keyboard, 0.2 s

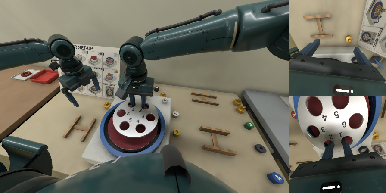R -25 321 277, 1 100 1, -99 0 17, 29. L -258 333 342, 0 100 1, 46 0 89, 110. Base. Head 12 45. Camera 1267, 0 71 71, 100 0 0

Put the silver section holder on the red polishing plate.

R> a8 f2 s4 e1 x29
